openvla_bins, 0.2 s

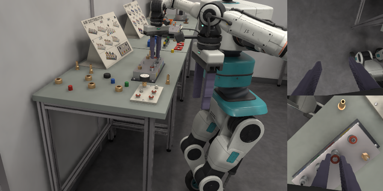R 62 -216 1435, -3 90 43, -90 17 -41, 22. L 178 12 820, -3 90 43, -15 -43 89, 68. Base. Camera 1390, 2 -90 -43

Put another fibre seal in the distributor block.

128 129 128 128 128 128 34 128 128 128 128 128 128 135 128 128 128
